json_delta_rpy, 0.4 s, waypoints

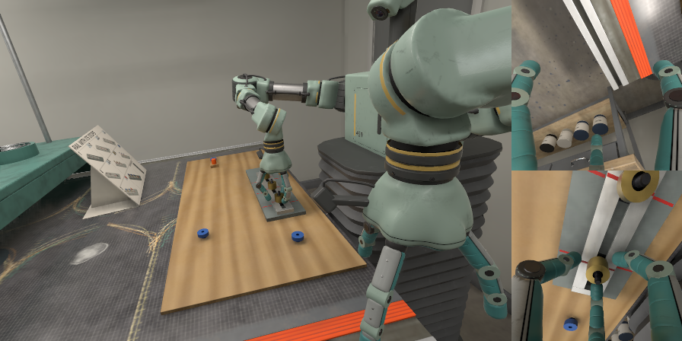R 360 -69 50, 0 0 -100, -98 20 0, 45, tips 0 -31 147, 26 15 147, -26 15 147. L 345 463 175, 0 0 -100, 0 -100 0, 142, tips 0 82 147, 71 -41 147, -71 -41 147. Base. Camera 530 668 436, -14 -92 -36, -98 19 -12

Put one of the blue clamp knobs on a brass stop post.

{"right": {"position": {"x": 0.0, "y": 10.1, "z": 42.5}, "rotation": {"roll": 0.0, "pitch": 0.0, "yaw": 3.3}, "thumb": {"thumb_x": 0.0, "thumb_y": -0.3, "thumb_z": -0.1}, "index": {"index_x": 0.2, "index_y": 0.3, "index_z": -0.1}, "middle": {"middle_x": -0.2, "middle_y": 0.0, "middle_z": 0.0}}, "left": {"position": {"x": 0.1, "y": 0.1, "z": -0.1}}, "base": {"forward": 0.1, "left": 0.0, "turn_left": 0.0}}
